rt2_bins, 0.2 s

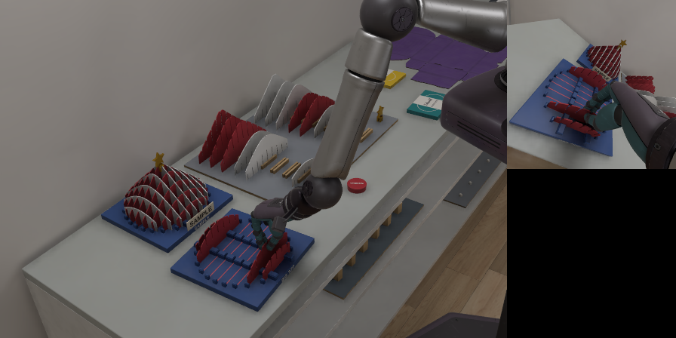R 249 544 76, 9 6 -99, 93 36 11, 0, tips 15 38 124, 24 52 126, 7 54 125, -10 41 60, -22 40 55. Base. Camera -657 1034 997, 73 -38 -57, -51 -86 -7

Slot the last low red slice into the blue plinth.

0 128 128 128 128 128 128 228 128 124 128 129 134 129 128 132 128 128 128 128 128 128 128 128 128 128
